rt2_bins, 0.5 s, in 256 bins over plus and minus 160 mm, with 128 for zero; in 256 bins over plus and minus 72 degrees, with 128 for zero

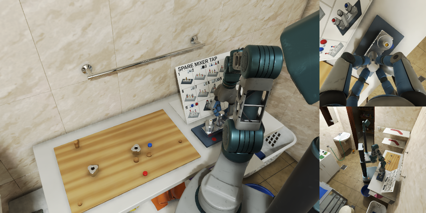R 181 -429 126, 0 0 -100, -73 68 0, 29, tips 0 -23 157, 24 0 158, 0 25 159, -24 0 157. Base. Camera 55 463 916, 34 -66 -67, -88 -47 2

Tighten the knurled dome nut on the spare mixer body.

0 128 128 128 128 128 130 192 128 124 128 131 128 128 128 131 128 125 128 128 128 128 128
